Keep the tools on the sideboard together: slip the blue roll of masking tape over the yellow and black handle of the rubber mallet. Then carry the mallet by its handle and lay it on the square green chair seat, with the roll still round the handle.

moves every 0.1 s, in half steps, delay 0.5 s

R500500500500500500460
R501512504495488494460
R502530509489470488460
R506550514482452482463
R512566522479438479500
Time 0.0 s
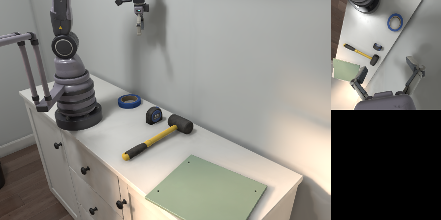C528 R472567544501600500503500600092

R518580530483428480500
R522588533486424483500
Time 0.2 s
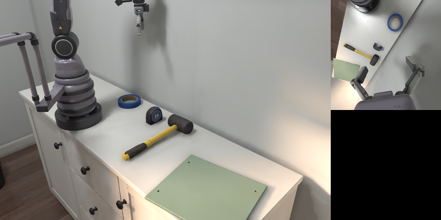C528 R472567544501600500503500600089

R517592534493426488500
R511596534500430494500
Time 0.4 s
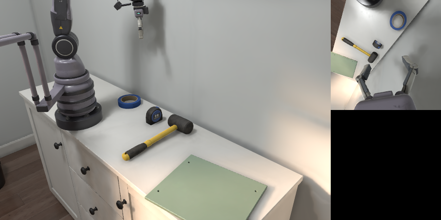C528 R472573546509599493484508598069

R501598534505432497500
R491598531512436501500
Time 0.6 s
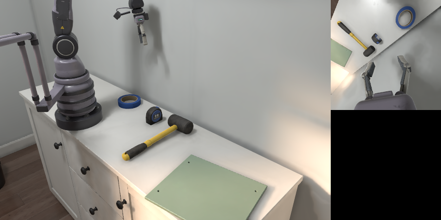C528 R474579548516598490466515593055

R478600525518440503500
R470598518520446504500
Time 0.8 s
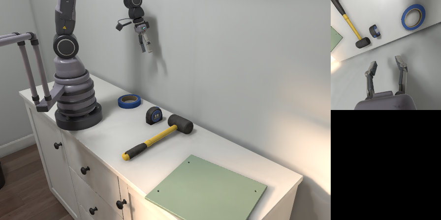C528 R476591553525596492438522575049

R461596514526454505500
R454594509533462508500
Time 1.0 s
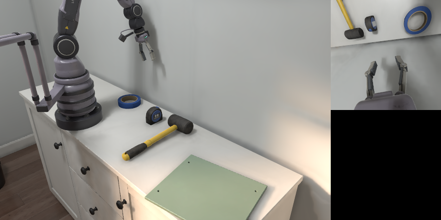C528 R477599555527596498425522562049

R452588507543474510500
R459576505550484508500
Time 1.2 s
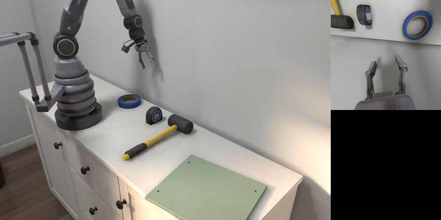C528 R475612559524596512410518539049

R468560501548494506500
R483542501541500503500
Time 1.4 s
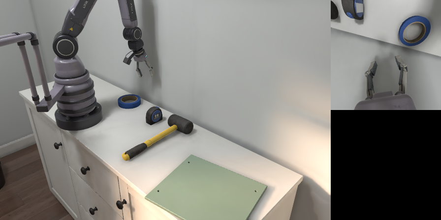C528 R471622561519595524404514524049

R494524500527502502500
hold
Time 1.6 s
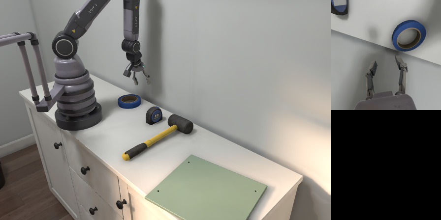C528 R467629561514593535402509517049

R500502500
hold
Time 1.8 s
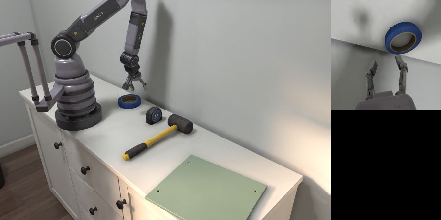C528 R462638562509582556401502513049

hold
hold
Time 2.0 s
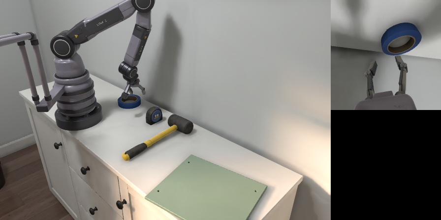C528 R461641562509576564401500514049

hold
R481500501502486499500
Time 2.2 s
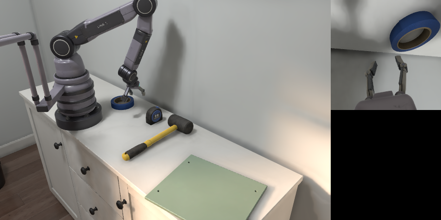C528 R461641562509575565401500514049

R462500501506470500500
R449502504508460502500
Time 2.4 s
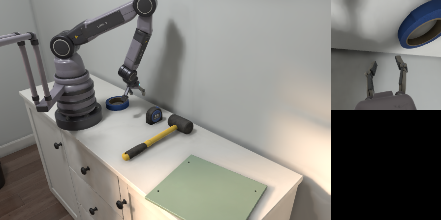C528 R461641562509575565401500514049

R444502505506456502500
R451502504506460500500
R462500503506468500500
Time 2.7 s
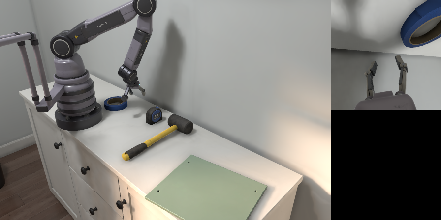C528 R461641562509575565401500513049

R479500502504482501500
hold
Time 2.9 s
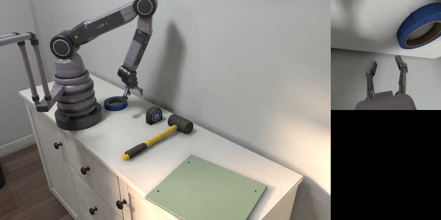C528 R458641562503574567400500504049

R500500500500498500500
hold
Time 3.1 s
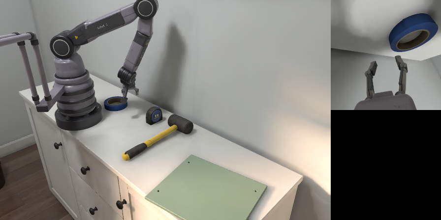C528 R450642563489572568401500484049

hold
R499522504
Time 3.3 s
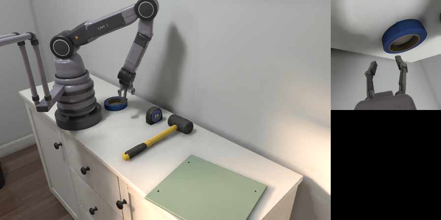C528 R447642563482571568403500474049

R496544507
R495548511
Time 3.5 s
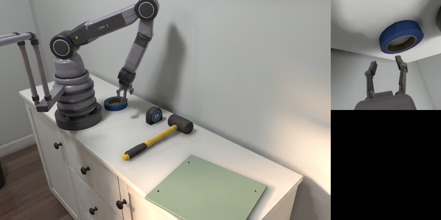C528 R447642563481571568404500473049

R497542512
R497532510
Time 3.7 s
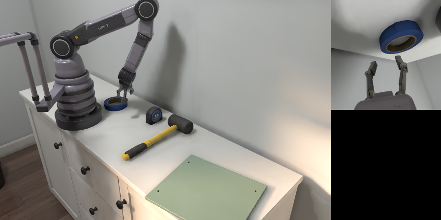C528 R447642563481571568404500473049

R498524508
R498514506
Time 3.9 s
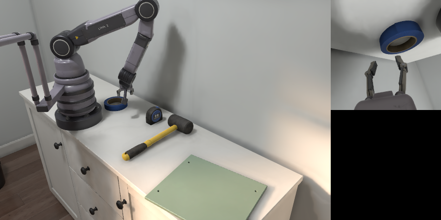C528 R447643563481571568404500473049

hold
hold
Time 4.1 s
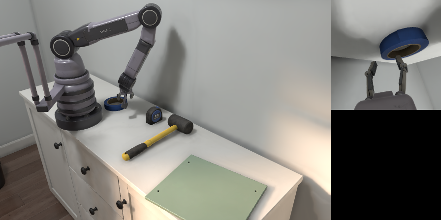C528 R446649565481570568404500473049

R501500498500500500460
R498500499500500500460
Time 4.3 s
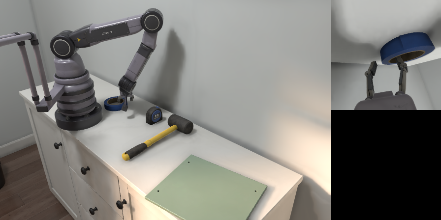C528 R446653566481571568404500473049

R500500500500500500460
R500500500500500500460
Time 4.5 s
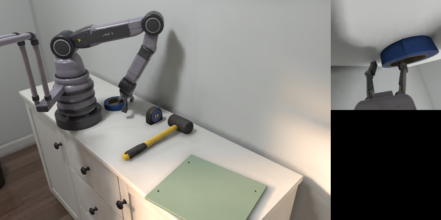C528 R446654566481571568404500473049

R500500500500500500463
hold
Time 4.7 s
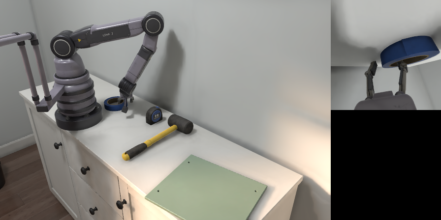C528 R446654566481571568404500473049

R500500500
hold
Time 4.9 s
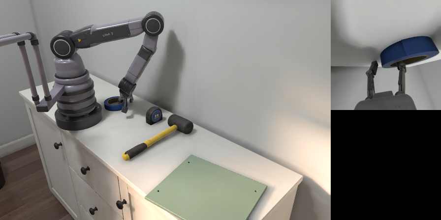C528 R445654566481571568404500473037

hold
hold
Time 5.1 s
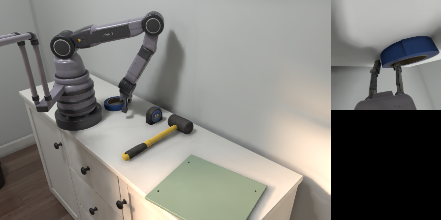C528 R445654566481571568404500473020

R513480483490508499500
R528464462477518500500
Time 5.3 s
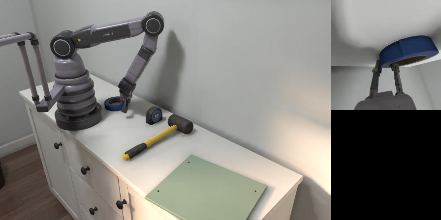C528 R445654566481571568404500473020

R540460435462530501500
R544466413453540503500
R540472399450550508500
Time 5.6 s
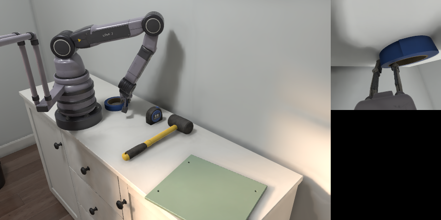C528 R445654566481571568404500473019

R531478392450554513500
R520482389453560518500
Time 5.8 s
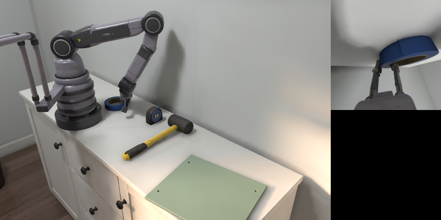C528 R447651564484574565403500477019

R509486390456564521500
R503488390462570524500
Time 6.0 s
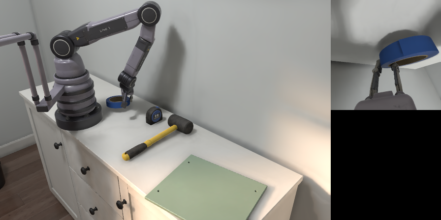C528 R452647556491583555401496489019

R498488391467576526500
R493488396469578527500
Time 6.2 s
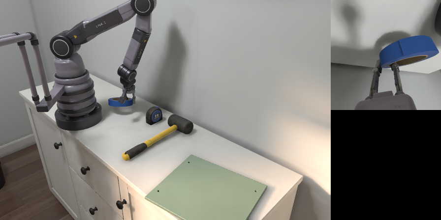C528 R456645545497591540401493509019

R490488399471580527500
R489488407471580527500
